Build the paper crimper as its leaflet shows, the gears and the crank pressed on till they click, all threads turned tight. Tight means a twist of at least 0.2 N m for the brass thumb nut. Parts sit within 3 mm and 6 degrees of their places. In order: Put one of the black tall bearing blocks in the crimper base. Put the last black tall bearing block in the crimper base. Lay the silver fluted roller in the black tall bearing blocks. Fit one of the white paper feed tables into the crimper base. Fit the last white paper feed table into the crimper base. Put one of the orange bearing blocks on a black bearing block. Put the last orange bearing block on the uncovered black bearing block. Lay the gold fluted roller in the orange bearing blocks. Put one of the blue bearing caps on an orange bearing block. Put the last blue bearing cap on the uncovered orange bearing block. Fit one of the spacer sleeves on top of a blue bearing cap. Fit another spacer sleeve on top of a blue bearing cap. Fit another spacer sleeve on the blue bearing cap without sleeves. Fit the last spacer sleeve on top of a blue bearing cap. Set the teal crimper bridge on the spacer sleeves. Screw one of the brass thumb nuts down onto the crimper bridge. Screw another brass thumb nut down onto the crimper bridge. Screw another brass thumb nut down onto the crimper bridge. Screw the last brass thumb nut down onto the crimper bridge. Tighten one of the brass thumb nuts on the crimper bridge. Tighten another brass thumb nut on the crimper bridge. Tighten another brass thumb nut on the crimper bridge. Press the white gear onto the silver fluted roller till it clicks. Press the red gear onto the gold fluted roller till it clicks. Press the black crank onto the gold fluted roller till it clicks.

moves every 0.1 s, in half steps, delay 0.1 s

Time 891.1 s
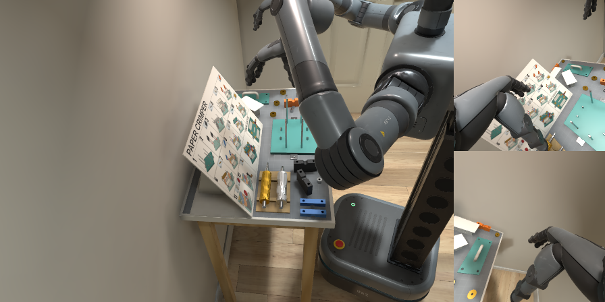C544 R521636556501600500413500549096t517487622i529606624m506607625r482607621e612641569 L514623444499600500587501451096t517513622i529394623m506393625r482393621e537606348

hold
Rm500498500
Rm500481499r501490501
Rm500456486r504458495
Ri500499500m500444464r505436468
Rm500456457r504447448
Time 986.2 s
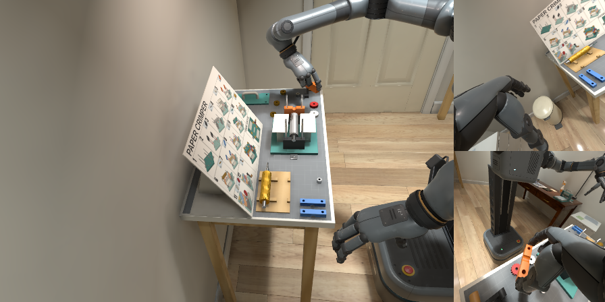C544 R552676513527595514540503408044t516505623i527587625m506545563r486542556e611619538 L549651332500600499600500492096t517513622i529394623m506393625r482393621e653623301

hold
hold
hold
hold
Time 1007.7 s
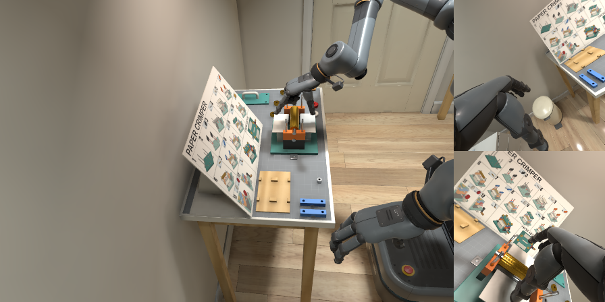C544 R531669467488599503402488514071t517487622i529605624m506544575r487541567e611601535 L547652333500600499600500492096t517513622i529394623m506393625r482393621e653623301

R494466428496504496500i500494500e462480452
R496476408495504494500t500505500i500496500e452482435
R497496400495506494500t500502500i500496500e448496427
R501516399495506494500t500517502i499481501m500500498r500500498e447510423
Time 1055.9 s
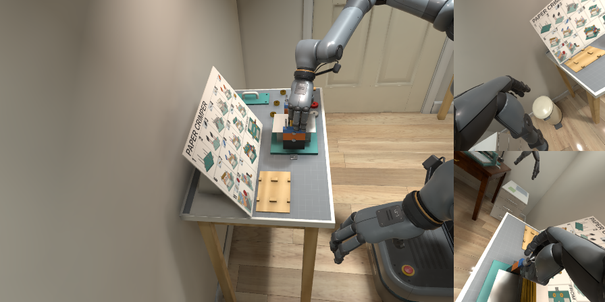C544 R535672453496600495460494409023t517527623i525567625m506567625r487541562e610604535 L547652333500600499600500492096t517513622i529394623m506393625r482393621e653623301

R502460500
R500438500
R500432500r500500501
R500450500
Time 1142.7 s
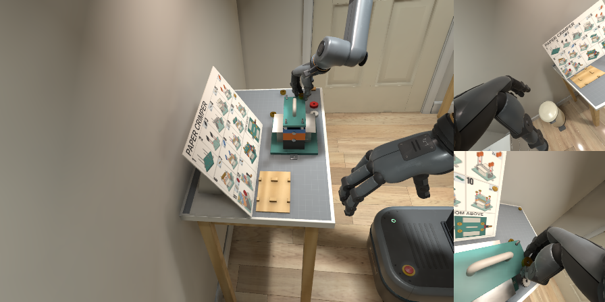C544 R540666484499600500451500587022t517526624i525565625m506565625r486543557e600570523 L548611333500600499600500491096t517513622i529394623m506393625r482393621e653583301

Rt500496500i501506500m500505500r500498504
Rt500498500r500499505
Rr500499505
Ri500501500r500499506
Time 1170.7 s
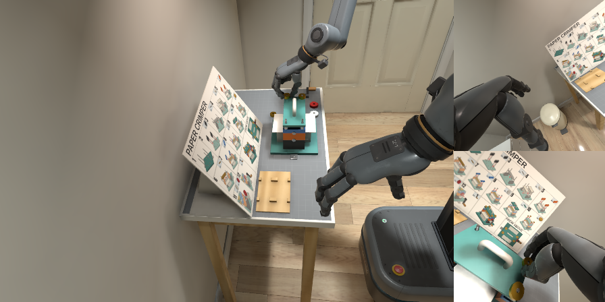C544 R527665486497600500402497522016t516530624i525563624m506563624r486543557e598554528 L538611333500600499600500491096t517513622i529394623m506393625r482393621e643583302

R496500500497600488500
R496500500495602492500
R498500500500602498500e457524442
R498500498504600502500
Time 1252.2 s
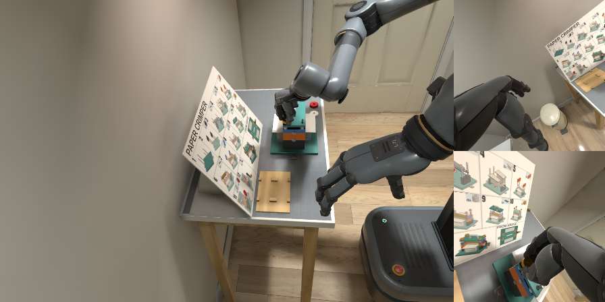C544 R522666454499600499484501599017t515528623i525561625m506561624r486543557e585610495 L539611333500600499600500491096t517513622i529394623m506393625r482393621e644582302

R500498502502526498500
hold
hold
Rt503511498i500496499m500497499
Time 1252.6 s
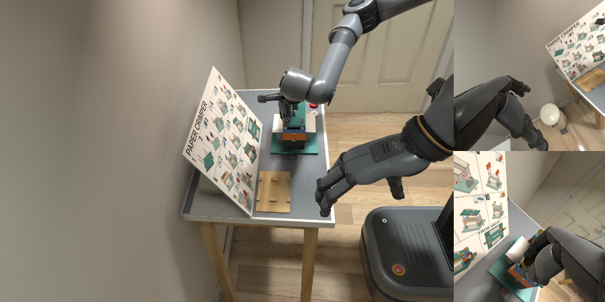C544 R522666454500600500505500600017t516528623i525562625m506561624r486543557e584608493 L538612333500600499600500491096t517513622i529394623m506393625r482393621e644583302

R498500500t501504499i500498499m500499499
Rt500499500i500501500m500501500
Ri500501500m500501500
Rt500498500i500502500m500502500
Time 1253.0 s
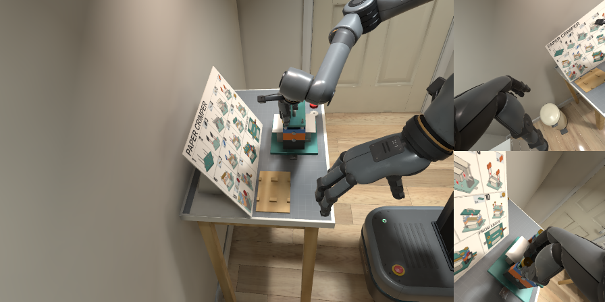C544 R522666454500600500504500600019t516527623i525563625m506562624r486543557e584607493 L538612333500600499600500491096t517513622i529394623m506393625r482393621e644583302

Rt500498500i500502500m500502500
Rt500495500i501506500m500506500r500500501
Rt501496500i501506500m500506500r500499505
Rt501498500
Rt501501500r500499505
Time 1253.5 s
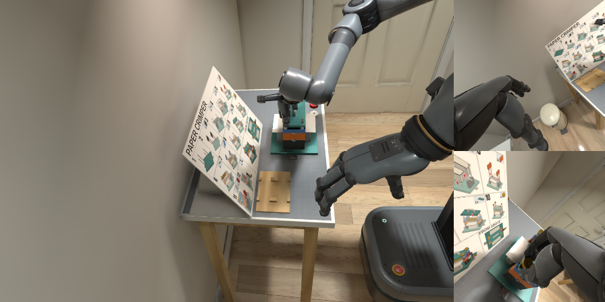C544 R522666454500600500504500600028t516523623i525568625m506568624r486543558e584607492 L538612333500600499600500491096t517513622i529394623m506393625r482393621e643583302

R502500500500496500500r500499505
R500498500500462500500r500499504
R500496500500422500500r500499503e506480570
R502496502500400500500r500499502
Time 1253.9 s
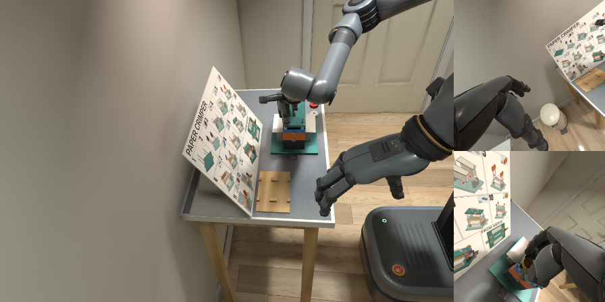C544 R522666454500600500493500600030t517523623i526570625m506570624r487541565e584607495 L538612333500600499600500491096t517513622i529394623m506393625r482393621e643583302

R502498502500396500500
R502500500500398500500e522464586
R502500498498398500500
R502500498498398498500
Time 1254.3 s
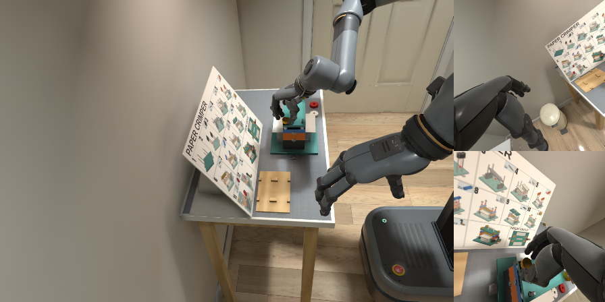C544 R522666454500600501427499568030t517523623i526570625m506570624r487540567e587600514 L538611334500600499600500491096t517513622i529394623m506393625r482393621e643583302

R502500500500398498500e536464572
R500498502500396496500
R500496500499398490500e521452540
R498494498500406486500
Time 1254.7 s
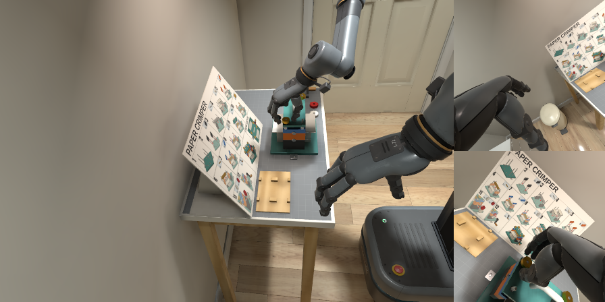C544 R523666454502600502401503488030t517523623i526570625m506570624r487540567e595590530 L538612334500600499600500491096t517513622i529394623m506393625r482393621e644583302

R496492498504416483500
R494492499506420485500
R496494496505422491500
R500496498502422498500
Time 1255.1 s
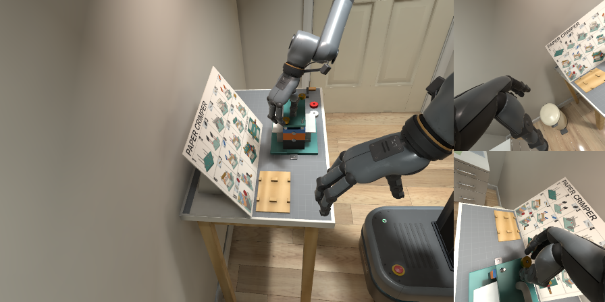C544 R522664454510599510428514432030t517523623i526570625m506570624r487540567e591580527 L538612333500600499600500491096t517513622i529394623m506393625r482393621e644583302

R502498500494420503500
R504504504487420506500e502560498
R503508506482418504500e505584493
R501510508484410502500e488574463
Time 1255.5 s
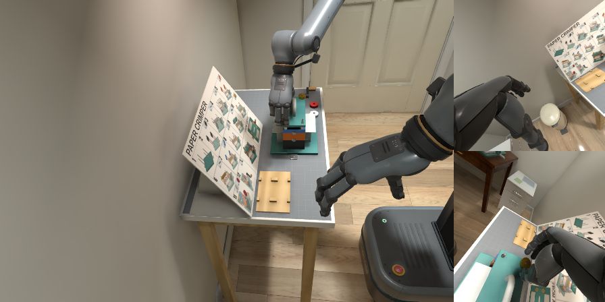C544 R522664454503600509471509405030t517523623i526570625m506570624r487540567e591586526 L538612333500600499600500491096t517513622i529394623m506393625r482393621e644582302

R500510502488410499500
R500504498494442499500
R502502498498478500500
hold
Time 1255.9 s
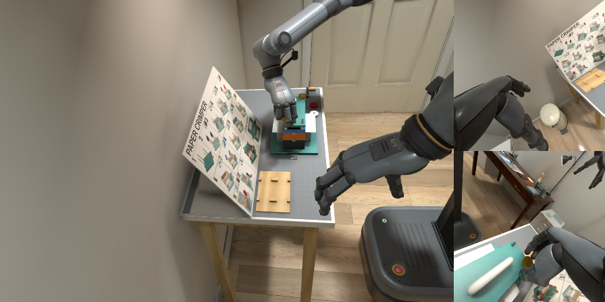C544 R522666454500600500528499404030t517523623i526570625m506570624r487540567e588597517 L538612333500600499600500491096t517513622i529394623m506393625r482393621e644583302

hold
hold
Ri500499500
Rt500505500i500495500m500495500
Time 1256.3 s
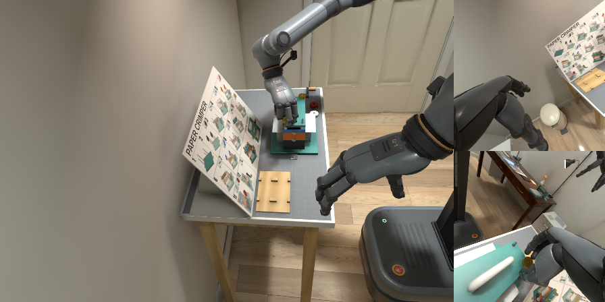C544 R523666454500600499528499404030t517523623i526570625m506570624r487540567e588597517 L538611334500600499600500491096t517513622i529394623m506393625r482393621e644583302

hold
Ri500495500m500495500
Rt500504500i500495500m500495500
Rt500499500i500495500m500495500
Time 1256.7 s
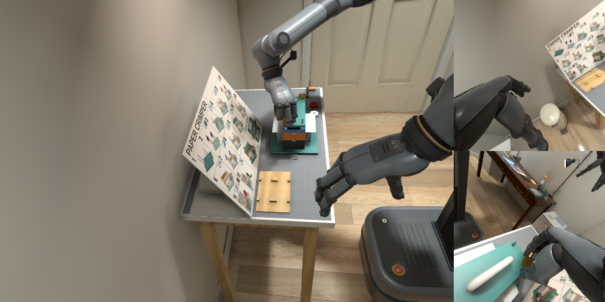C544 R523666454500600500528500404021t517528623i525565625m506565625r487540567e588597517 L538612333500600499600500491096t517513622i529394623m506393625r482393621e644583302

Rt500499500i500499500m500499500
Rt500505499i500498499m500498499r500500499
Rt501512497i500496498m500497498r500500497
Rt501514496i500495498m500495497
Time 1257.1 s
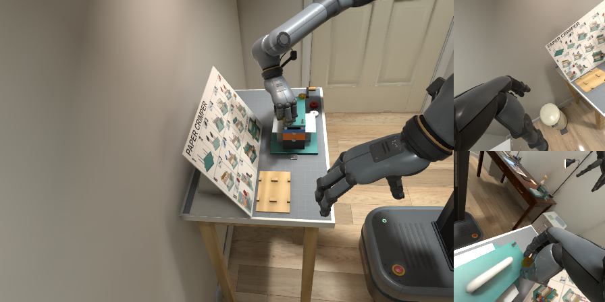C544 R523666454500600500528500404019t517528624i525563625m506563625r487540566e588597517 L538612333500600499600500491096t517513622i529394623m506393625r482393621e644583302

Rr500500497
R500500500502528500500i499493498m500494498r500500497
R500500498506568499500r500500497
R500500498506588499500r500500497e531470561
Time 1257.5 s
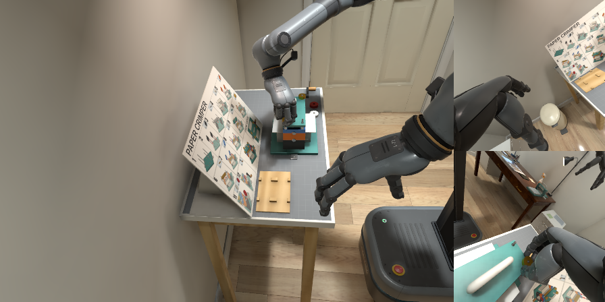C544 R523666454500600501521500402017t517530623i525563624m506563624r487540563e588597519 L538612333500600499600500491096t517513622i529394623m506393625r482393621e644583302

R498500500508586499500r500500497
R498502500508580499500
R498502500506578499500t502512497r500501498
R498500500502578500500e516502520
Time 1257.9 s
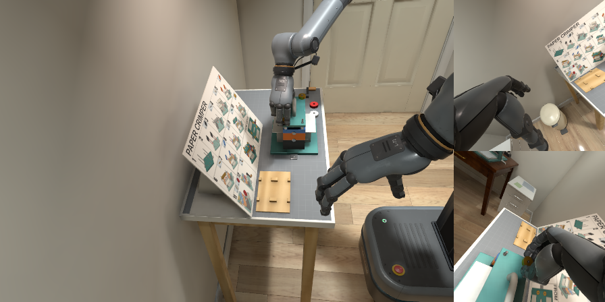C544 R522666454503600506453507412017t517529623i525563624m506563624r487540559e594589530 L538612333500600499600500491096t517513622i529394623m506393625r482393621e644582302

R498500500498582502500
R498500500495586507500r500501498
R498500500495590509500
R498500500497596508500
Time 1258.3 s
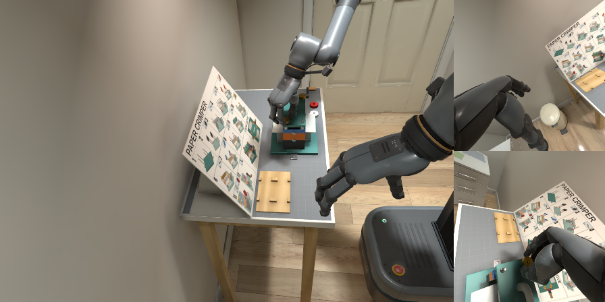C544 R522666454504600502411504455017t517529623i525563624m506562624r487542557e598597532 L538612334500600499600500491096t517513622i529394623m506393625r482393621e643583302

R498500500499602506500
R496500500500604504500e474544445
R496500500500604502500
R496500500500604502500e465534417
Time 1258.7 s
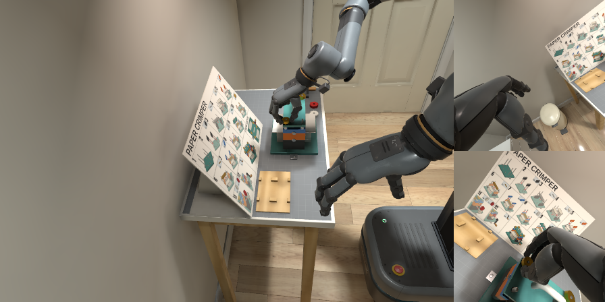C544 R522666454500600499404500527017t517529623i525562624m506562624r487542556e594607522 L538612334500600499600500491096t517513622i529394623m506393625r482393621e643583302

R496500500502604500500
R496500502502604498500
R496500502502606498500e479526400
R498500502502606498500e475498406
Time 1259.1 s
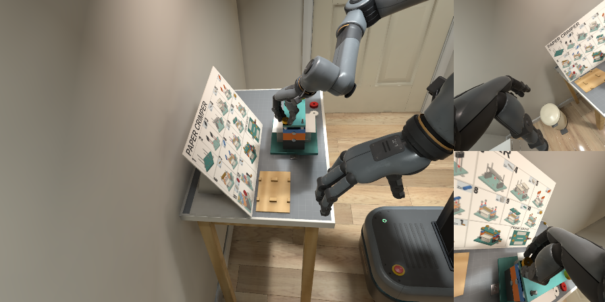C544 R522666454500600499442501581017t516529623i525562624m506562624r487542556e590613508 L538612333500600499600500491096t517513622i529394623m506393625r482393621e644583302

R498500502502596500500e465456425
R498500502502560500500e473452459
R500498502500524500500
hold
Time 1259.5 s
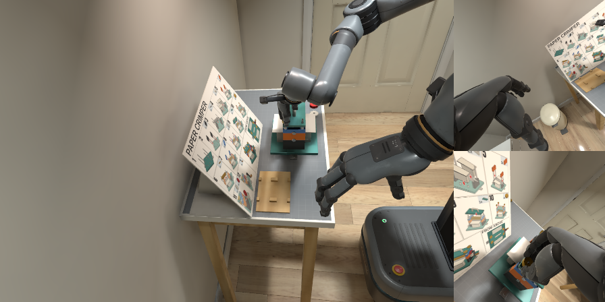C544 R522666454499600501504499600017t516529623i525562624m506563624r487542556e584608493 L538612333500600499600500491096t517513622i529394623m506393625r482393621e644583302

R498500502500500498500
R498500500
hold
Rt502510497i500496499m500496498r500501500
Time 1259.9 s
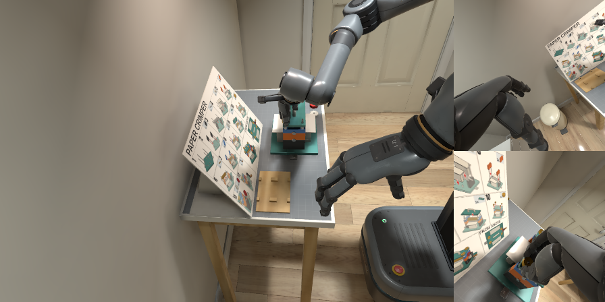C544 R522666454500600500504500600017t516529623i525562624m506562624r487542556e584608492 L538612333500600499600500491096t517513622i529394623m506393625r482393621e644583302

Rt501503500i500499500m500499500r500501500
Rt500499500i500501500m500501500r500499500
Rt500499500i500501500m500501500r500499500
Rt500498500i500502500m500502500
Rt500498500i500503500m500503500
Rt500496500i500504500m500505500
Rm500503500
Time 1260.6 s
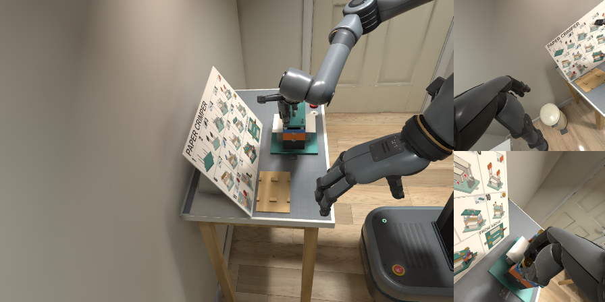C544 R522666454500600500504500600022t516526623i525564624m506565625r487542556e584608492 L538612333500600499600500491096t517513622i529394623m506393625r482393621e643583302

Rt500499500i500503500m500503500r500499503
Rt501500500i500503500m500502500r500499505
R500500500500494500500r500498506
R500498500500458500500r500499506
